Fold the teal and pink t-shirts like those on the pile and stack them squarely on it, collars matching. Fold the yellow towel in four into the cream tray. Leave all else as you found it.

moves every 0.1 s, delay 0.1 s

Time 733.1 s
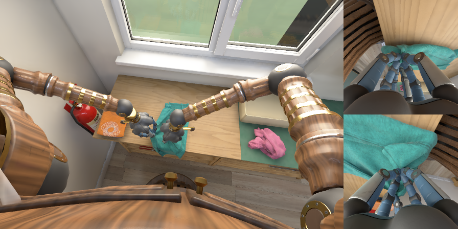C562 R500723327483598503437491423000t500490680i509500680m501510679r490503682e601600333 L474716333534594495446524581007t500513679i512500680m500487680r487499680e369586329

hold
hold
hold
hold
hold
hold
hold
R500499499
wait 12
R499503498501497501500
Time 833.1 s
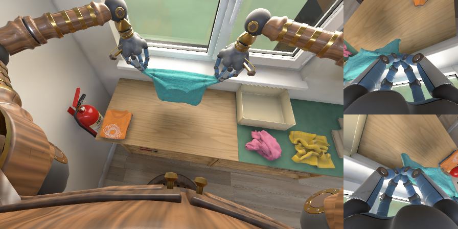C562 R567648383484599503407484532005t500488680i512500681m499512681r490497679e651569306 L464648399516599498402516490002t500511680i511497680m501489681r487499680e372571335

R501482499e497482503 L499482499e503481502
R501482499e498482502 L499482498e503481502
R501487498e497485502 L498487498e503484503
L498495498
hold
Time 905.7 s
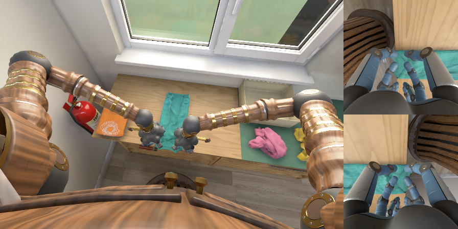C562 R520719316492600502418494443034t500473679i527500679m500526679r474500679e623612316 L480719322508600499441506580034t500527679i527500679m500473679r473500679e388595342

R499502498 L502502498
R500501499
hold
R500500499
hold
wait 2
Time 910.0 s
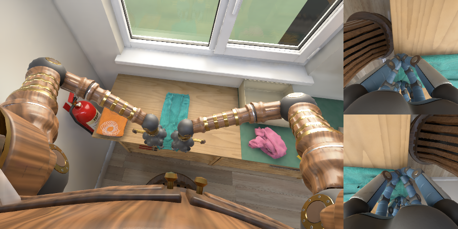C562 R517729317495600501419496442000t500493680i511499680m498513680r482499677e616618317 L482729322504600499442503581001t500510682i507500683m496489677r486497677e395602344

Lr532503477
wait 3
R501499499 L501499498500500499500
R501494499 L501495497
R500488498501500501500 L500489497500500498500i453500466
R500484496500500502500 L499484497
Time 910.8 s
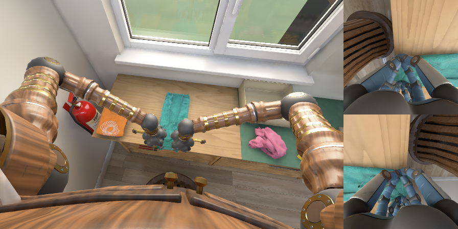C562 R517728316494600501419496442000t500493680i511499680m498513680r482499677e616617317 L483728321505600499442504581002t500510682i508500683m496489677r486497677e394602343

R501480495498500501500 L498480495498500499500
R501479495497500501500 L499479495497500500500
R500480497496500501500 L500480497496500501500
R501483501494500501500 L501483501494500502500
R503486509492500501500 L502486509492501502500
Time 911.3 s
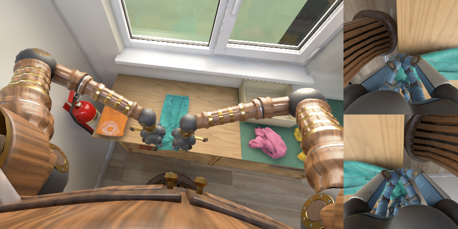C562 R517716315492600495419490442000t500493680i511499680m498513680r482499677e621611318 L482716320505600493442509581002t500510682i508500683m496489677r486497677e392592346

R504489516491500501500 L503489517491501501500
R504493520491500502500 L504493521491500501500
R503496520492500502500 L504496520492500501500
R504498520493499501500 L504498519492500501500
R504498520493499501500e495495506 L504498520493500501500
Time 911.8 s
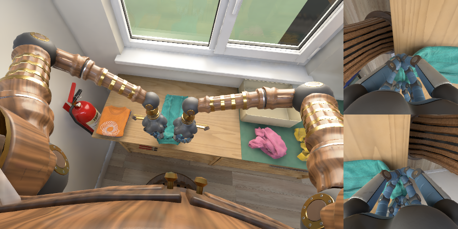C562 R519713325490597479420479444000t500493680i511499680m498513680r482499677e621606320 L483713330503597477442521579002t500510682i508500683m496489677r486497677e397583350

R504499520493500501500e495497505 L504499521493500501500
R504500521494500502500e495500503 L504499521493500501500
R504500520494500501500 L504500520494501501500
R504499520495500501500 L504500520495501501500
R504500520496500501500 L504499520496500501500e512505504
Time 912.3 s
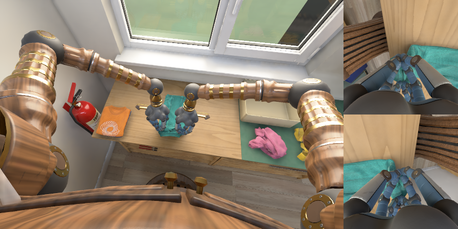C562 R521712335488594468421471447000t500493680i511499680m498513680r482499677e619605322 L485712340501594466442529577002t500510682i508500683m497489677r486497677e401584352

R504500520496500501500 L504499519496500501500e512505504
R504500517496500500500 L504500517497500501500e511507503
R503500515497500500500 L503500515497500501500e511507503
R502500512498500500500 L502499512e510504503
R502499509 L502499509499500500500
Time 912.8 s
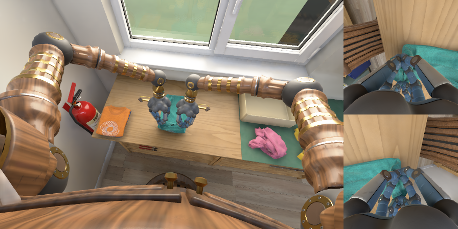C562 R522713346487591460421466449000t500493680i511499680m498513680r482499677e614606324 L487712351500591458442534574002t500510682i508500683m497489677r486497677e407586353

R501499504500500500500 L501500504499500500500
hold
hold
hold
hold
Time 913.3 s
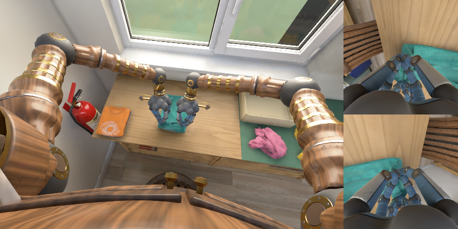C562 R523713347487591460421466449000t500493680i511499680m498513680r482499677e613607324 L487712352500591458442534574002t500510682i508500683m497489677r486497677e408587354

hold
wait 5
R502499503499500501500 L501499504
R503499508 L502499509499500500500
R503500513498500500500 L503500513498500501500
R503500516498500500500 L504500515498500501500
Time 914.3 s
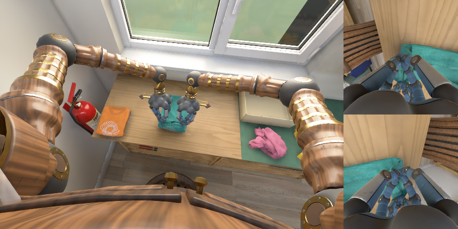C562 R523712350486590459421465449000t500493680i511499680m498513680r482499677e613607325 L488712355500590456442535573002t500510682i508500683m497489677r486497677e408588354

R503500519498500500500e485500507 L504500518498500500500
R504500520498500500500e484499508 L504500520498500500500
R504500521498500500500e483501507 L504500521498500501500
R505500521498500501500e481502507 L504500521498500501500
R504500521 L505500521
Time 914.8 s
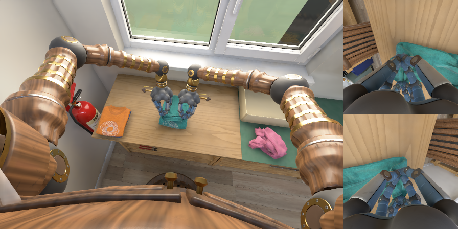C562 R525713361486588454422462451000t500493680i511499680m498513680r482499677e606607327 L490712366498588452441538572002t500510682i508500683m497489677r486497677e415591355

R504501521499500500500 L504501521499500500500e522506504
R504501520499500500500 L504501520
R504501520499500500500 L504501521499500500500
R504503521499500500500 L504502521
R504503521 L504503520499500501500
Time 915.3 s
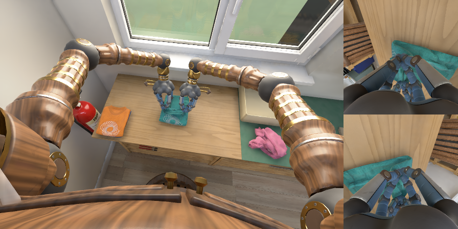C562 R527714374485586451422459453000t500493680i511499680m498513680r483500677e593608331 L492714380499586449441541570002t500510682i508500683m497489677r486497677e427596356

R504504520500500500500 L504504520
R503505519 L504505519
R503507516 L503506517e531510500
R503507514 L502507514
R503506511 L502507511
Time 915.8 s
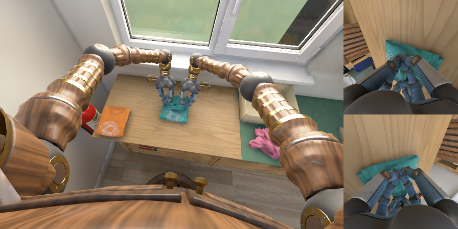C562 R529718385485585450422459453000t500493680i511499680m498513680r483500677e577610333 L494717390498586448441541570002t500510682i508500683m497489677r486497677e440601356

R502504507 L502505507
R501502502 L501502503
hold
hold
L501498498
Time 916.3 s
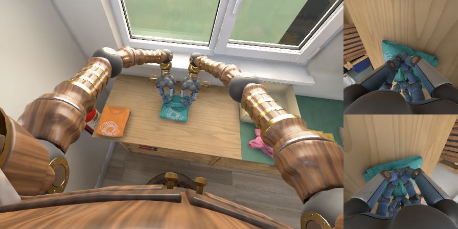C562 R529720388485586451422459453000t500493680i511499680m498513680r483500677e570611333 L494719393498586449441541570002t500510682i508500683m497489677r486497677e444603355

hold
hold
R501497496
R501497494 L500498498
hold
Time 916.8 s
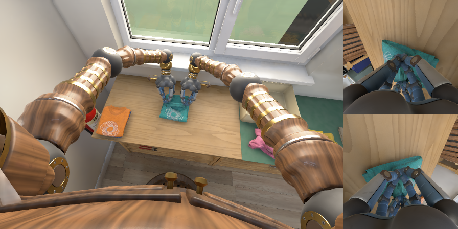C562 R530719387485586451422459453000t500493680i511499680m498513680r483500677e573611333 L494719393498586449441540570002t500510682i508500683m497489677r486497677e444603356

R501498496499500500500
hold
R500498497500500500500
R500498497
hold
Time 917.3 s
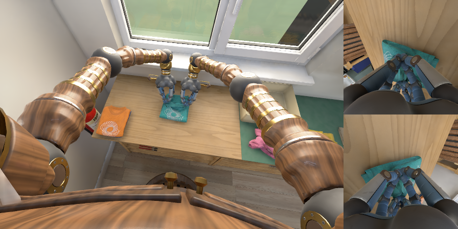C562 R530719387485586450422459453000t500493680i511499680m498513680r483500677e571611333 L494719393498586449441540570002t500510682i508500683m497489677r486497677e444603356

hold
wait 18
R501500499 L500501500
R502503501501500500500 L500503502
R502505501 L501505503
R502504501 L501505503501500500500
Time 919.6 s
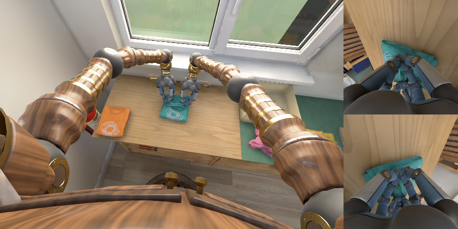C562 R530720388485586451422459453000t500493680i511499680m498513680r483500677e568612333 L494720394498586449441540570002t500510682i508500683m497489677r486497677e446604355

R501501499501500499500e469503497 L501505503
R501499497502500499500e486503499 L500503503502500500500
R503498496e492502500 L501502500
hold
R501497494
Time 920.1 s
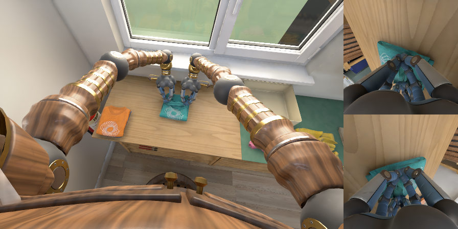C562 R530723390485586452422460452000t500493680i511499680m498513680r483500677e556613332 L495723396498587450441539571002t500510682i508500683m497489677r486497677e450606354

L500498498
hold
hold
hold
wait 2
Rt500527481i460501470m502460470r532500478 Lt500468478i455500467m503533475r531503477
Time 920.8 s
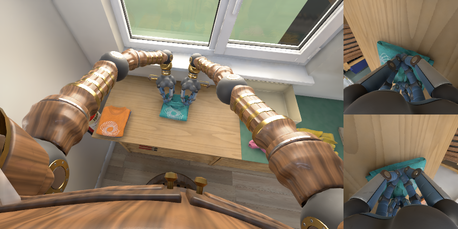C562 R530723390485586452422460452000t500493680i511499680m498513680r483500677e559613332 L494723396498587450441539571002t500510682i508500683m497489677r486497677e450606354

Rt500515488i473501480m502473480r522500486 Lt500481486i470500479m503522484r520503486
Rt500495496i499501494m502497493r504500496 Lt500503496i497500493m503500496r501503497
Rt500482499i517501500m502513498r492501501 Lt500514498i517500496m503486501r488502502
Rt500482501i516502500m502516501r490501503 Lt500516499i514499495m503483503r486501504
Rt500484502i515501501m501516503r489501504 Lt500514499i520499498m502484504r486501504
Rt500494501i505500500m500506502r495500502 Lt500505500i510500501m500494502
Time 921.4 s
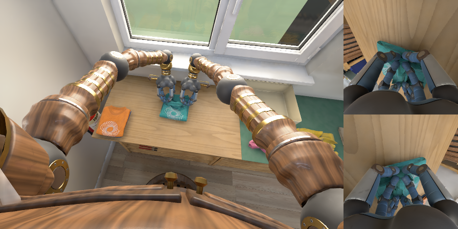C562 R530723390485586452422460452024t500478678i523500679m500521677r477500677e559613332 L494723396498587450441539571024t500523679i518500678m500479677r478499677e450606354

Rt500499500m500501500r499500500 Li504500502m500499500
Ri498500500 Lt500498500i500500501r501500500
hold
Rt500501500i499500500 Lr502500500
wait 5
R501497495
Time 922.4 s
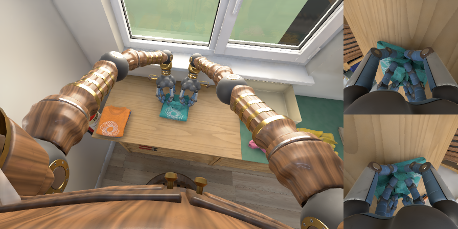C562 R530723390485586452422460452034t500473679i527500679m500527679r473500679e559613332 L494723396498587450441539571034t500527679i527500679m500473679r473500679e450606354

R502497497503500499500 L500499500503500499500
R502497497506500499500 L500498501506500499500
R504496500509500499500e547491503 L501497503508500499500
R503496503511501499500e536490503 L503497505511500498500
R503497506513501498500e532491500 L502499507513500498500
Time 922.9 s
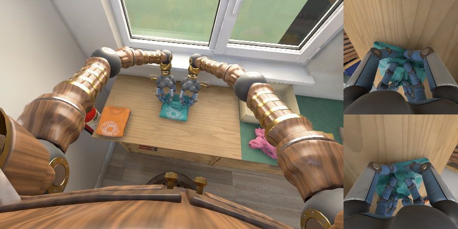C562 R530722392488592463421468448034t500473679i527500679m500527679r473500679e580609333 L495723398500592461442532575034t500527679i527500679m500473679r473500679e439601356

R502498509515501498500e528492499 L501499509514499497500e481485504
R502499510515501498500 L501499510515499497500e482486503
R503499511514501498500 L501498511515499497500e484489502
R502497509512500499500 L502496510513500498500
R502492508510500499500 L502492509510500498500
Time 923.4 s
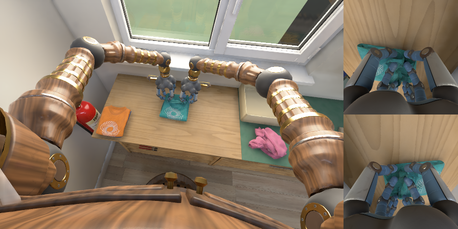C562 R532722399491599488419486443034t500473679i527500679m500527679r473500679e594603333 L496723406504599487442513581034t500527679i527500679m500473679r473500679e429592358

R504488506508500499500 L501488506508499498500
R503486503507500500500 L499486503506499498500
R504485500 L497485501504500499500
R505486498502500501500 L495486500502500499500
R507487497502500501500 L494487499501500498500
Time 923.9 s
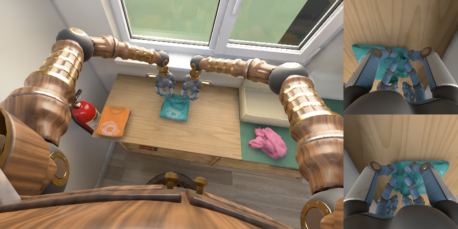C562 R534715401492600499419493442034t500473679i527500679m500527679r473500679e603598332 L495716408507600497442507581034t500527679i527500679m500473679r473500679e422585358

R508487496502500501500e511492498 L492487499501500498500e490492500
R508487495e510493498 L492487497
R508489493501500501500e511495497 L491488496501500499500
R508491493 L492491496
R506493495500500501500 L494493497
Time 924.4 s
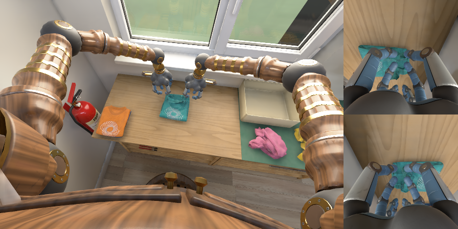C562 R538710399490600502419493442034t500473679i527500679m500527679r473500679e610594331 L491710408509600499442507581034t500527679i527500679m500473679r473500679e416580358

R503496497 L497496498
hold
hold
L500499499
hold
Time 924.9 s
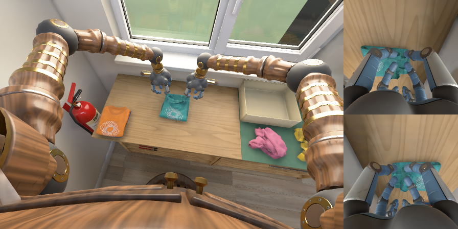C562 R539709399490599501419492442034t500473679i527500679m500527679r473500679e612593330 L490709407510600498442507581034t500527679i527500679m500473679r473500679e414579357

hold
hold
R500500500
hold
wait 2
R502499498 L503499496t500502500i502500500m500498500r498500500
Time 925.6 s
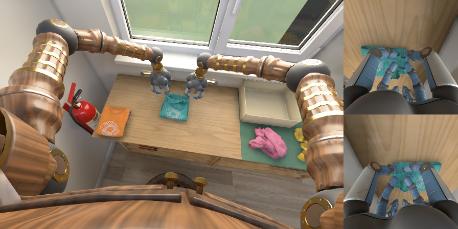C562 R538709399490599501419492442034t500473679i527500679m500527679r473500679e612593330 L490709407509600498442507581034t500527679i527500679m500473679r473500679e413579357

R503499498 L506499494
R504499498 L509499492
R505499498501500501500 L511499490
R506499497 L513499489501500501500
R507500497 L514499489
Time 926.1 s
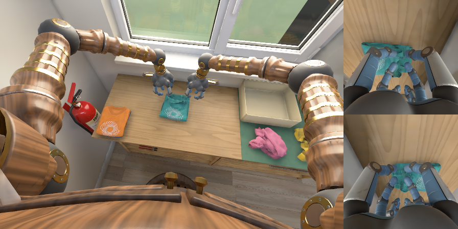C562 R540709399489599502419492442034t500473679i527500679m500527679r473500679e614593329 L494709404509600499442507581038t500529679i529500679m500471679r471500679e415579358

R507500497 L514500489500500501500e515500504
R506499497 L514500489500500502500e516500504
R507499497500500501500 L514500490e515503503
R508500497 L514501489500500501500e515504503
R508500497 L514502489500500502500
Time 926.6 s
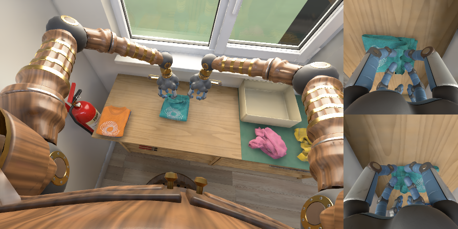C562 R545709398488599502419491442034t500473679i527500679m500527679r473500679e618594327 L502710398506600499442504581038t500529679i529500679m500471679r471500679e422577360

R508500497501500501500 L515504488
R509499497 L515506489501500502500
R509500497 L514509490501500502500
R507500498e501500499 L511510493500500502500
R505500498500500501500 L506511495500500502500
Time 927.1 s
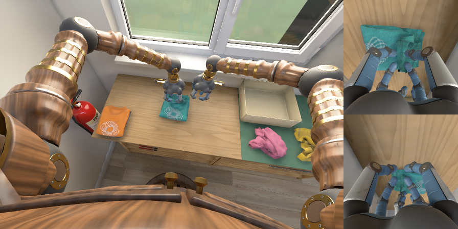C562 R548710397487599503419491442034t500473679i527500679m500527679r473500679e621594325 L509714394503600500442502581038t500529679i529500679m500471679r471500679e429579361

R503499498 L503512497501500502500
R502500498 L501513498e511511499
L501513499
R501500499 L500513500500500501500e505518496
L499512499e502521495
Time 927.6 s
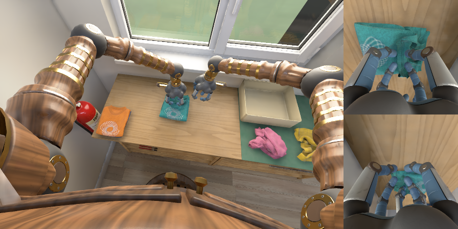C562 R550710397486599503420490441034t500473679i527500679m500527679r473500679e623594324 L510722393500600500442500581038t500529679i529500679m500471679r471500679e435586360

L499509499e500518495
Le500511497
L499500499501500500500
hold
hold
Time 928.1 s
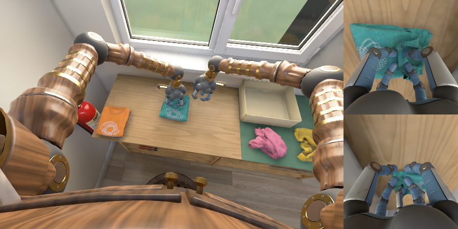C562 R550710397486599503419490441034t500473679i527500679m500527679r473500679e623594324 L510724393500600500442500581038t500529679i529500679m500471679r471500679e434590359

hold
hold
hold
L499500499
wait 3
Lt500497500i497500500m500503500r504500500
L500499500t500495500i495500500m500505500r506500500
Lm500505500
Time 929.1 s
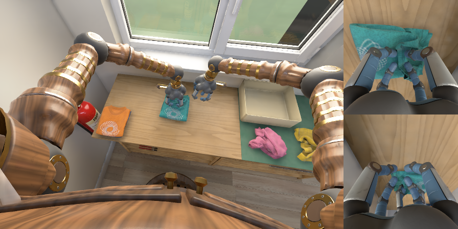C562 R550710397486599503419490441034t500473679i527500679m500527679r473500679e623594324 L510725393500600500442500581035t500527679i528500679m500472679r473500679e434591359

Lt500495500i495500500m500505500r506500499
Lt500495500i495500500m500505500r506500499
Lt500495500i495500500m500505500r506500500
Lt500495500i495500500m500506500r505500500
Lt500495500i495500500m500506500r505500500
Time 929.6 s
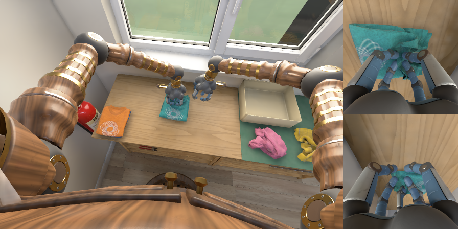C562 R550710397486599503419490441034t500473679i527500679m500527679r473500679e623594324 L510725394500600500442500581018t500518679i520500679m500481679r482500679e434591359

Lt500495500i494500500m500506500r506500500
Lt500495500i494500500m500506500r506500500
Lt500495500i494500500m500506500r506500500
Lt500495500i494500499m500507499r507500499
Lt500493499i493500499m500509498r509500499
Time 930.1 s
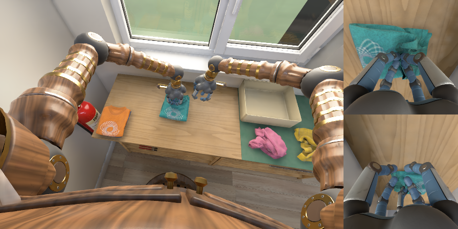C562 R550710397486599503419490441034t500473679i527500679m500527679r473500679e623594324 L510725394500600500442500581008t500513681i513500680m501486681r487500681e434591359

Lt500495498i492500500m499507498r508500499
Lt500497498i491500501m499505497r504500497
Lt500496498i490500499m499508496r506501496
Lt500484492i480500487m498523487r523500488
Lt500475485i468500474m499535477r536499477
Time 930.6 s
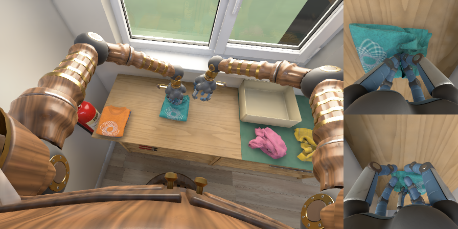C562 R550710397486599503419490441034t500473679i527500679m500527679r473500679e623594324 L510725394500600500442500581004t500511680i509500683m502487681r489501682e434591359

Lt500470480i460500464m498543467r544499467
Lr544500467
Lt500472480i460501467
L500499500
hold
hold
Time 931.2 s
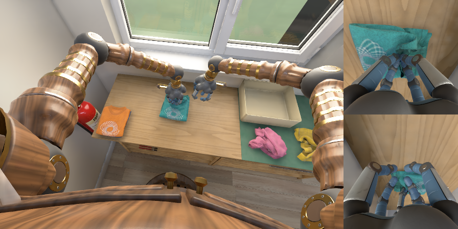C562 R550710397486599503419490441034t500473679i527500679m500527679r473500679e623594324 L510725394500600500442500581002t500509680i509499681m502488681r490500682e434591359

L499499500
hold
L500499500
hold
hold
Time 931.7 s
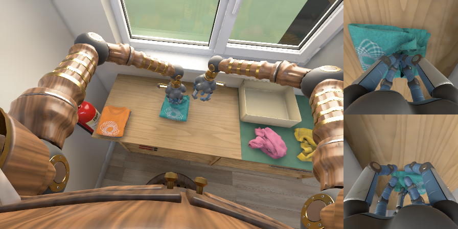C562 R550710397486599503419490441034t500473679i527500679m500527679r473500679e623594324 L510725394500600500442500581002t500509680i509499681m502488681r490500682e434591359

hold
L500499500
hold
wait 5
L499496500499500500500
L500492502497500500500
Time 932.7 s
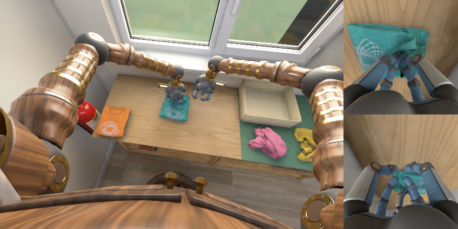C562 R550710397486599503419490441034t500473679i527500679m500527679r473500679e623594324 L510724395500600500442500581002t500509679i509499681m502488681r490500682e434591359

L501490506495500501500
L501490509494500502500
L502493512493500501500i460501467
L502497513492500501500
L502498511494500501500
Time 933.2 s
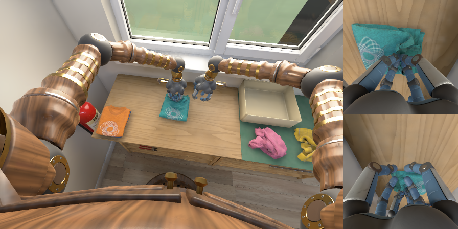C562 R550710397486599503419490442034t500473679i527500679m500527679r473500679e623594324 L511720400498599489442508581002t500509679i509499681m502488681r490500682e440594359

L501498508496500501500
L501499503
L500499501
hold
hold
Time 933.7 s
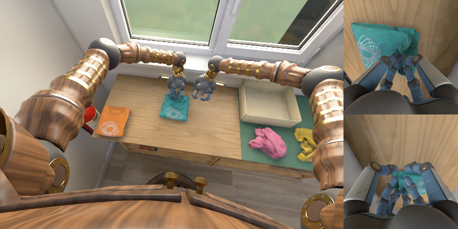C562 R550710396486599503419490441034t500473679i527500679m500527679r473500679e623594324 L512720403497599483442512580002t500509679i509499681m502488681r490500682e444596358

hold
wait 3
L500500503502500499500e507500500
L501501507505500499500e505500500
L501502508506500499500e504502500
L501504507506500499500
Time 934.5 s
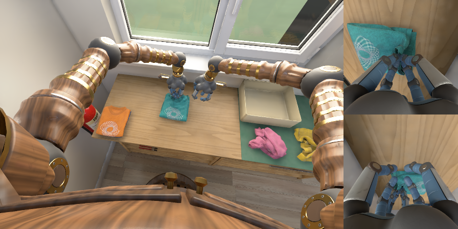C562 R550710396486599503419490441034t500473679i527500679m500527679r473500679e623594324 L512721405497599487442509581002t500509679i509499681m502488681r490500682e444595359

R500499499 L501505507506500499500
L500507505506500499500
L500505502504500499500
hold
hold
